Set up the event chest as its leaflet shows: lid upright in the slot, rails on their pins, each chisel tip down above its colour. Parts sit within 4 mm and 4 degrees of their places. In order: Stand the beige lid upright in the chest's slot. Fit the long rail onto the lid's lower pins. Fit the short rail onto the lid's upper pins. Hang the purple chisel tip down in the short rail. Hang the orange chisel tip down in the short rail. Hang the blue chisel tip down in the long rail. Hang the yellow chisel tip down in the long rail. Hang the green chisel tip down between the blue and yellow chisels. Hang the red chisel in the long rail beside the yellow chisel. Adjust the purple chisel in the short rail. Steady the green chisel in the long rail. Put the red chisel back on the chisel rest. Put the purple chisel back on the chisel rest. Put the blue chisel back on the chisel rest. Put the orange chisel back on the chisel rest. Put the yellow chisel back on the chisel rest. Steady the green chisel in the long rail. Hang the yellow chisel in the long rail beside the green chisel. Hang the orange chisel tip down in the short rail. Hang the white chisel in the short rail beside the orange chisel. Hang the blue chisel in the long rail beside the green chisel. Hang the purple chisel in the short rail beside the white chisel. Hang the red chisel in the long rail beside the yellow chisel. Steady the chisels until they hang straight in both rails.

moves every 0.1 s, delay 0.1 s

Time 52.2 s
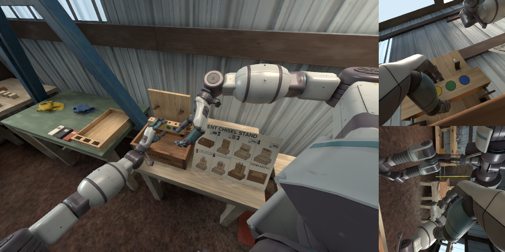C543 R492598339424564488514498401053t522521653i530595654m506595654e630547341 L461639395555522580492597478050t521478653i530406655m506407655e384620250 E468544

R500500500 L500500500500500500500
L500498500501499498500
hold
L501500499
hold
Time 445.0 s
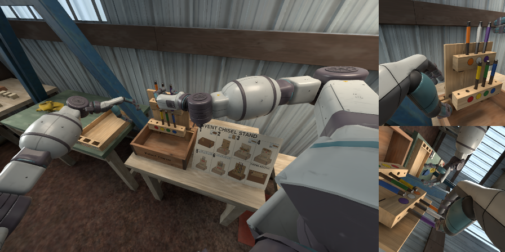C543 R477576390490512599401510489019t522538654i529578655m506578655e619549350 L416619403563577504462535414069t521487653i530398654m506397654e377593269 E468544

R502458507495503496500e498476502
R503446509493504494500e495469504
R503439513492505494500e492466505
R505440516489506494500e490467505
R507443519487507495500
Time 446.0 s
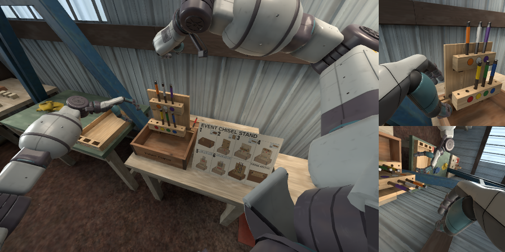C543 R485538406511550586402521500019t522538654i529577655m506577655e613526353 L416619403563577504462535414069t521487653i530398654m506397654e377593269 E468544

R517541532477509505500e506509498
R517550531478509507500e507512497
R516553530479508508500e507515497
R515557527481508508500e506517498
R515557526482508509500e507517497
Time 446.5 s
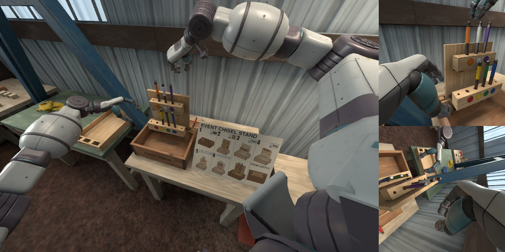C543 R493563421515580558401512509019t522538654i529577655m506577655e615531353 L416619403563577504462535414069t521487653i530398654m506397654e377593269 E468544

R515558525483507509500e507518497
R517558524485507509500e506518497
R518559523486506509500e506518497
R519559522488505509500e505517497
R520558521489504508500
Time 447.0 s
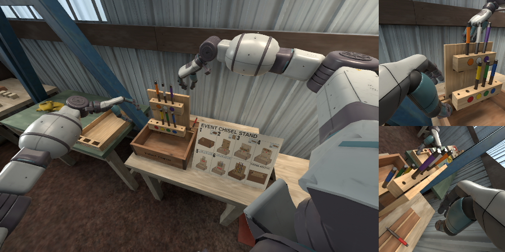C543 R501593431507595532402501519019t522538654i529577655m506577655e618540351 L416619403563577504462535414069t521487653i530398654m506397654e377593269 E468544

R521557520491504508500
R522560519491503508500
R522561518492503509500
R519559518494502509500e497521500
R518561516495502509500e495523501
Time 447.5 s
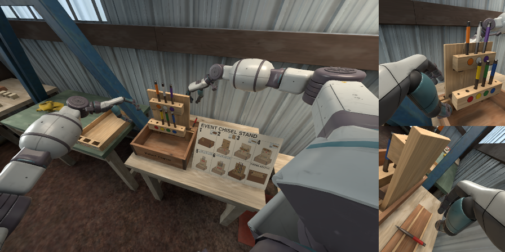C543 R512623441494599516404490526019t522538654i529577655m506577655e618550350 L416619403563577504462535414069t521487653i530398654m506397654e377593269 E468544

R514562514495502509500e492527502
R512564511496502508500e489534502
R506560509497502508500e487536501
R503555506498502507500e486535500
R500550503499501505500e485531501
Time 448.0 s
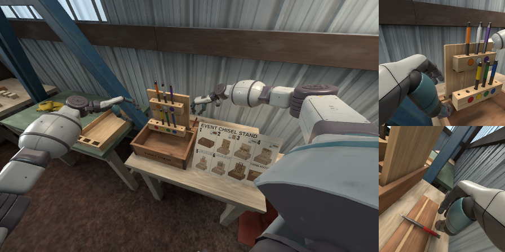C543 R517653447479597508407478530019t522538654i529577655m506577655e613565351 L416619403563577504462536414069t521487653i530398654m506397654e377593269 E468544

R498539502500501503500
R497523502
R499514500
R499507499
hold
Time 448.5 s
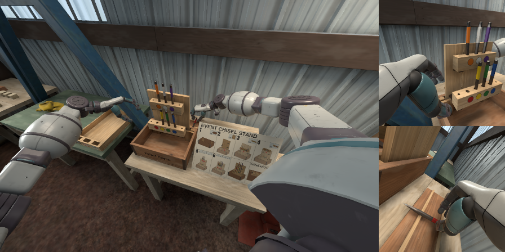C543 R516668448476597508409474531019t522538654i529577655m506577655e608576352 L416619403563577504462535414069t521487653i530398654m506397654e377593269 E468544

hold
hold
R499503499
R498505498
R497509496500500501500
R497511496
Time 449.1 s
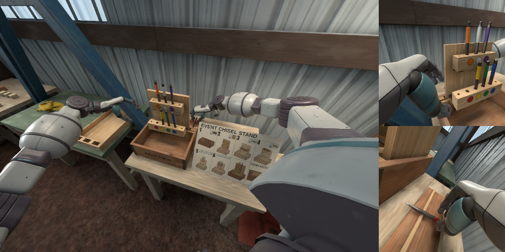C543 R516670447476597508409475531019t522538654i529577655m506577655e607577352 L416619403563577504462535414069t521487653i530398654m506397654e377593269 E468544

R497512497
R497509500
R497508501
R498506500
R499503500
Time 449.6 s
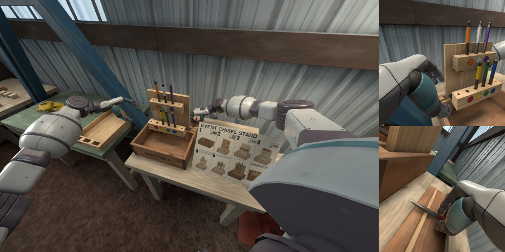C543 R514675446475596508409474531019t522538654i529577655m506577655e606581352 L416619403563577504462535414069t521487653i530398654m506397654e377593269 E468544

Rt500501500
Rt500503500i500498500m500498500
Rt500506500i500494500m500494500
Rt500506500
Rt500505500i500494500m500497500
Rt500504499i500497499m500498499
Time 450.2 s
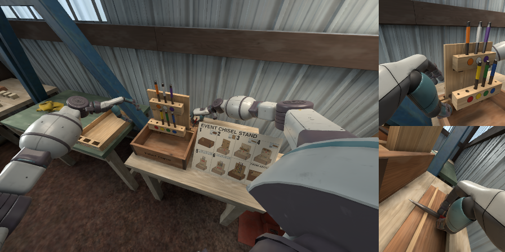C543 R514675446475597508409474531010t522543654i529573655m506573655e605581352 L416619403563577504462535414069t521487653i530398654m506397654e377593269 E468544

Rt501510496i500494497m500496498
Rt501516494i500491496m501495497
Rt502517494i500490496m501494497
hold
Rt501515495i500489496
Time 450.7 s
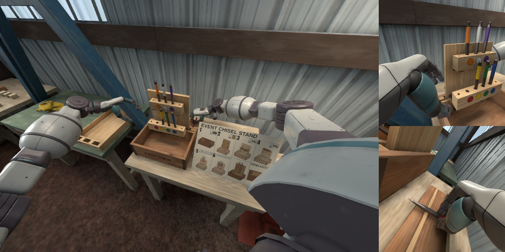C543 R514675446475596508409474531007t522545653i530572654m506573655e605581351 L416619403563577504462535414069t521487653i530398654m506397654e377593269 E468544

hold
hold
R500496500t501512496i499491497
R501491500t501510497i499492498m500495498
R502480500501499500500t501509497i499493498e507486501
R502470499501498500500t501508498i500493498e511480501
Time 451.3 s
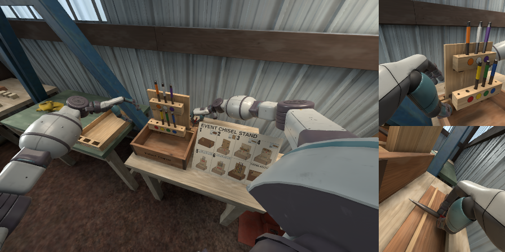C543 R514674446475597509409474531008t522545653i530572655m506573655e606580351 L416619403563577504462535414069t521487653i530398654m506397654e377593269 E468544

R503457497502497500500i500494498m500496499e516475500
R504450495502495499500t500507498m500497499e519474497
R504440495504493499500e520471495
R503436494504492499500i500495498e519471494
R504435491505492499500e520472492
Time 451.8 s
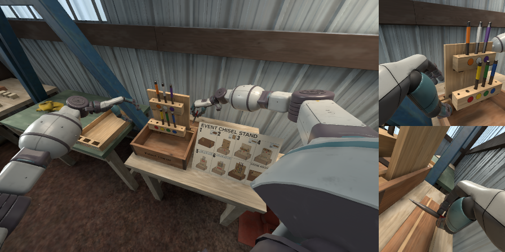C543 R516652445476596511407474524008t522544653i530572655m506573655e614568350 L416619403563577504462535414069t521487653i530398654m506397654e377593269 E468544

R503436488504492499500e519474491
R502435486505492499500t500507498e519475490
R500436483505492498500e517477491
R499439478505492497500e517479489
R497439475506492497500
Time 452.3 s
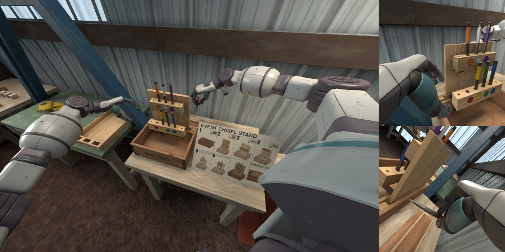C543 R517620439476596517404475509008t522544653i530572655m506573655e624555346 L416619403563577504462535414069t521487653i530398654m506397654e377593269 E468544

R495438471506492496500
R493444466506493495500
R490449461507493494500
R487451458508493494500
R483455453509494493500
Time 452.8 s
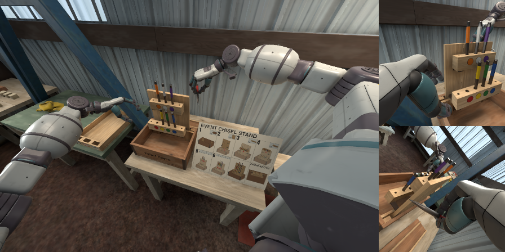C543 R514591424481595526402482494008t522544653i530572655m506573655e632547339 L416620403563577504462535414069t521487653i530398654m506397654e377593269 E468544

R479460451510496492500
R474466449511497492500
R468471450513497492500e491489508
R460479453516499491500
R453486459519501491500
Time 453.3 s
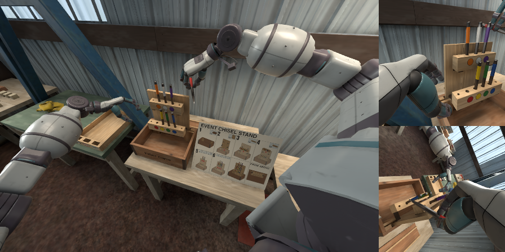C543 R503572400492590543401499485008t522544653i530572655m506573655e633542339 L416619403563577504462535414069t521487653i530398654m506397654e377593269 E468544

R446498466520502492500
R442507474521503493500
R440518482522504494500e436504542
R441526488523504496500e429510539
R443535492523505497500e426518535
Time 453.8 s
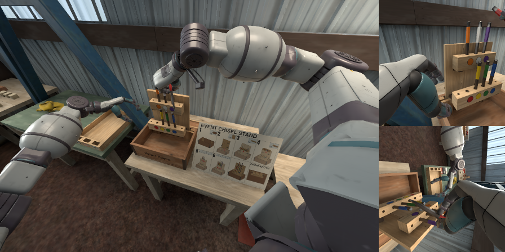C543 R477571386507569572402517492008t522544653i530572655m506573655e610541356 L416619403563577504462535414069t521487653i530398654m506397654e377593269 E468544

R447541495523506498500
R453543501524509499500
R461545506525510500500
R470543511525512502500e440539507
R480539514525513504500e450536502
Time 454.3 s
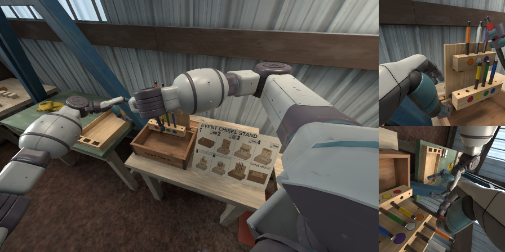C543 R453588386520535591403520514008t522544653i530572655m506573655e573554370 L416619403563577504462535414069t521487653i530398654m506397654e377593269 E468544

R490534517522512505500e463531498
R497532520518510505500e476528497
R503525522513507503500e489520497
R505520520508504502500e497513498
R505514515e502506498
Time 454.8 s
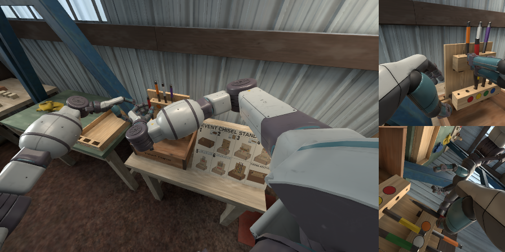C543 R448603394536506593407503536008t522544653i530572655m506573655e556569370 L416619403563577504462535414069t521487653i530398654m506397654e377593269 E468544

R504510510501501500500
hold
hold
hold
hold
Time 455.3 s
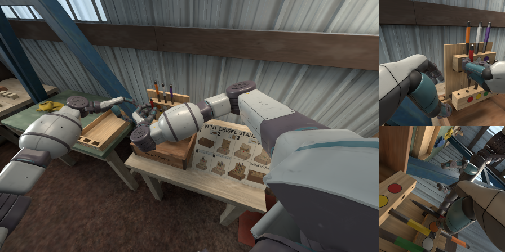C543 R449607399538503592408501538008t522544653i530572655m506573655e556571369 L416619403563577504462535414069t521487653i530398654m506397654e377593269 E468544

R500501501501500499500
R501503501
R501506501502500499500
R501508502503500499500
R500510501
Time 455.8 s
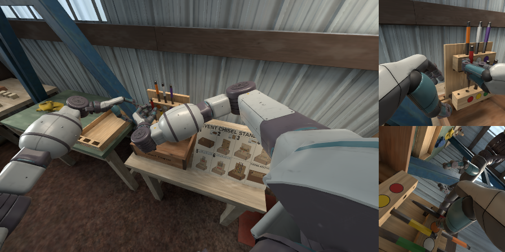C543 R450609399538501592408502538008t522544653i530572655m506573655e556572369 L416619403563577504462535414069t521487653i530398654m506397654e377593269 E468544

R500510500t501506499m500496498
R500511499
R500512500
R500513500
R500514500e497504499
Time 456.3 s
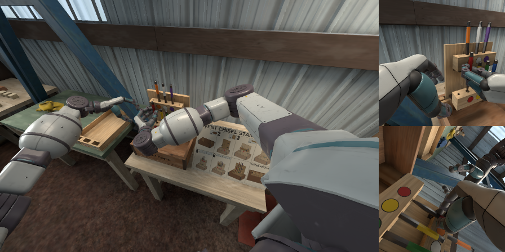C543 R450614399538499592408502538008t522543654i530572654m506572654e555575368 L416619403563577504462535414069t521487653i530398654m506397654e377593269 E468544

R500515500
R500514500
R501512500
R501508500
R500504501
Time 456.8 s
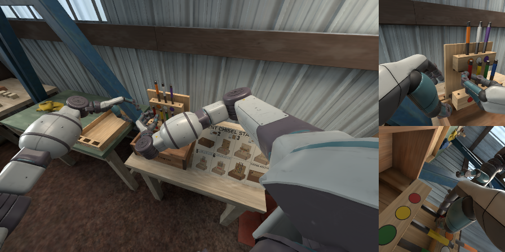C543 R450621399538499592408502538008t523543654i530572654m506572654e554578367 L416619403563577504462535414069t521487653i530398654m506397654e377593269 E468544

hold
Rt499507498m500497499
hold
hold
R500499499499500499500
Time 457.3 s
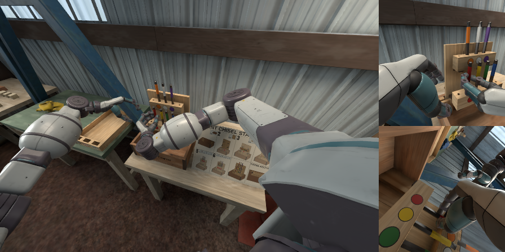C543 R450622400538499592408502538008t522544653i530572654m505572655e554578367 L416619403563577504462535414069t521487653i530398654m506397654e377593269 E468544

R500499499499500498500
R499499499499500498500
R499500500499500498500
hold
R500500500
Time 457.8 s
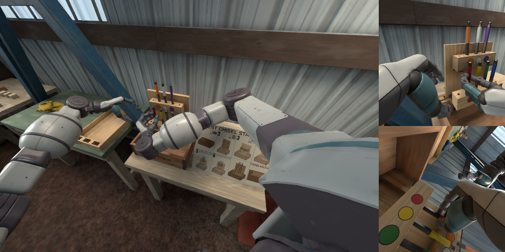C543 R449622399538500592408505538008t522544653i530572654m505572655e554578367 L416619403563577504462535414069t521487653i530398654m506397654e377593269 E468544

hold
hold
R500501499501501500500t499505498i500496499
R501503499i500497499m501498498
R500504499501500500500t499504499m501498499
hold
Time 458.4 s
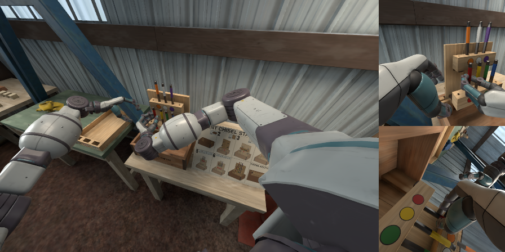C543 R450623399539499592408505539009t522543653i530572655m506572654e553579367 L416619403563577504462535414069t521487653i530398654m506397654e377593269 E468544

R500501499t499503499
Rt499503499i500498499m500499499
Rt500501500i500499500m500499500
R500500500t500499500i500501500m500501500
hold
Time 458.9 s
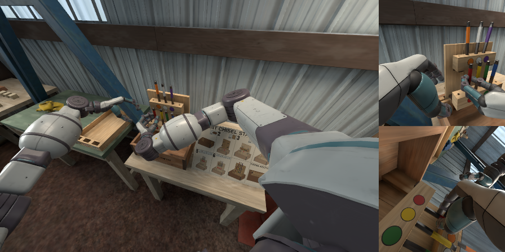C543 R450623399538498592408505538010t522542654i530573655m506572654e553579367 L416619403563577504462535414069t521487653i530398654m506397654e377593269 E468544

Rt500499500i500501500m500501500
Rt500499500i500501500m500502500
Rt500497500i500503500m500504500
Rt500497500i500503500
hold
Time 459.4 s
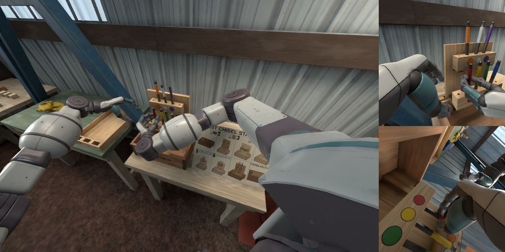C543 R450623399538498592408505538016t522540653i530576655m506576654e553579367 L416619403563577504462535414069t521487653i530398654m506397654e377593269 E468544

Rm500501500
R500500499
R498500494
R495500488e491501500
R494500485e489502500
R494500487t499500500e490502499
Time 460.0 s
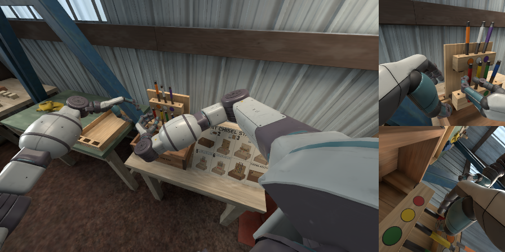C543 R449623397538499592408505538018t522539653i530577655m506577654e552579367 L416619403563577504462535414069t521487653i530398654m506397654e377593269 E468544

R497500493
hold
hold
R500501500
R500500499t500499500i500501500m500501500
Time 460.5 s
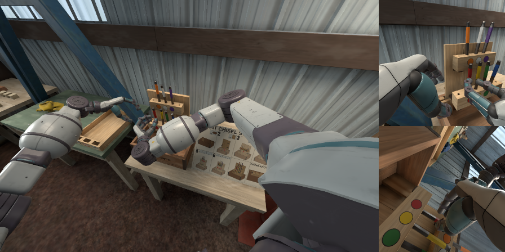C543 R447623393538499592408505538018t521539653i530577655m506577654e550580367 L416619403563577504462535414069t521487653i530398654m506397654e377593269 E468544

R500498496t500495500i500505500m500505500
R501496492t500492500i500508500m500508500
R503493487500500501500t500490500i500510500m500510500
R507490483t500489500i500511500m500511500
R514489482501500501500t500489500i500511500m500511500
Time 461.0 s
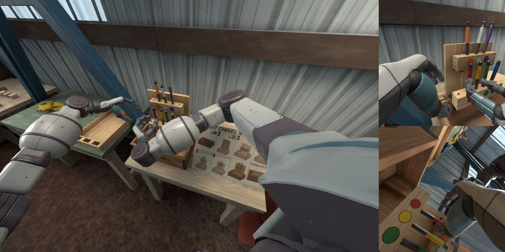C543 R448622390538499592408504538034t521531653i530585655m506585654e550580367 L416619403563577504462535414069t521487653i530398654m506397654e377593269 E468544

R519488484501500501500t500491500i500508500m500508500e513495502
R525489487501500501500e518493502
R527488488501500501500e521493501
R528488489e523494500
R527488489501500501500e522494499
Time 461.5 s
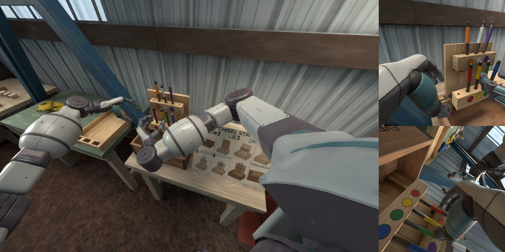C543 R458616382538499593407502538057t521519653i530596655m506597654e558578367 L416619403563577504462535414069t521487653i530398654m506397654e377593269 E468544

R526490492e522494499
R524491495501501501500e521494499
R519494502e519494499
R514496508e517494499
R510498511500500500500e515494499
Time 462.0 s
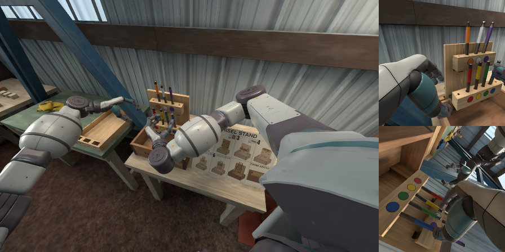C543 R470611379537498593407500537058t521519653i530597655m506597654e569575367 L416619403563577504462535414069t521487653i530398654m506397654e377593269 E468544

R507499510
R504500507
R502500504
R501500502
hold
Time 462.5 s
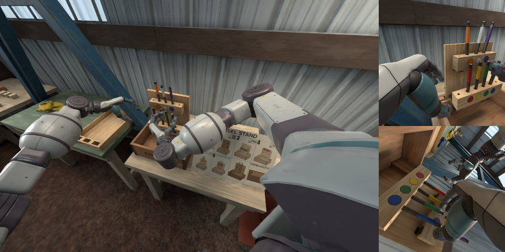C543 R473610383537498593407500537058t521519653i530597655m506597654e574573366 L416619403563577504462535414069t521487653i530398654m506397654e377593269 E468544

hold
hold
R504500505
R508500509
R509500509
R506500506
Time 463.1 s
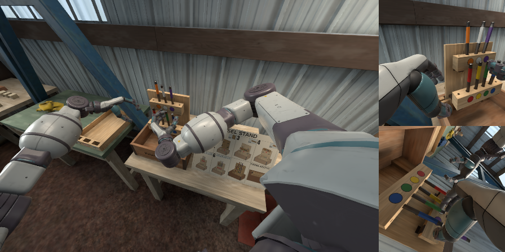C543 R475610385538498593407500538058t521519653i530597655m506597654e577572366 L416619403563577504462535414069t521487653i530398654m506397654e377593269 E468544

hold
hold
R497500497
R496500493
R494500486e487503502
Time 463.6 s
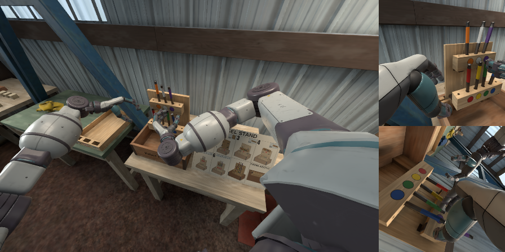C543 R476610386537498593407500538058t521519653i530597655m506597654e579572365 L416619403563577504462535414069t521487653i530398654m506397654e377593269 E468544

R493500482e484504503
R494500487
R497501494
hold
hold
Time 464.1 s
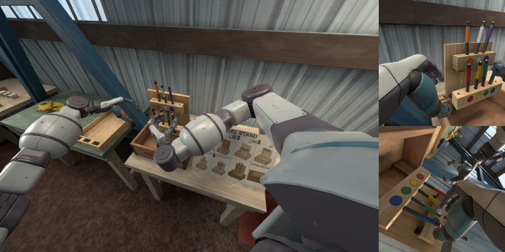C543 R474610380537498593407501537058t521519653i530597655m506597654e574573366 L416619403563577504462535414069t521487653i530398654m506397654e377593269 E468544

hold
hold
R503500499500498500500
R508500498500496500500
R515500497500492500500
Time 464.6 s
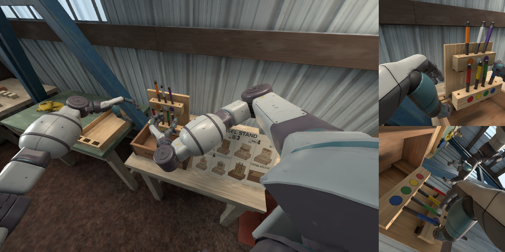C543 R474610380537498593407500537058t521519653i530597655m506597654e574573366 L416619403563577504462535414069t521487653i530398654m506397654e377593269 E468544

R520500495500488500500
R523500496500486500500
R523500497500487500500
R518500500500490500500
R513500502500493500500e530486490
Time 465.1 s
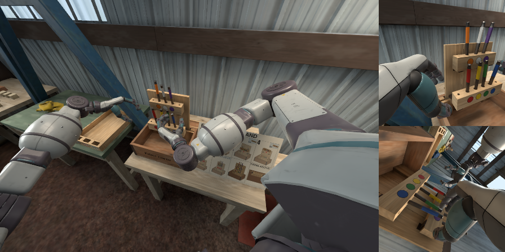C543 R482610378519499598402500519058t521519653i530597655m506597654e594567361 L416619403563577504462535414069t521487653i530398654m506397654e376593269 E468544

R507500503500496500500
R504499502500498500500
hold
R501500501
hold
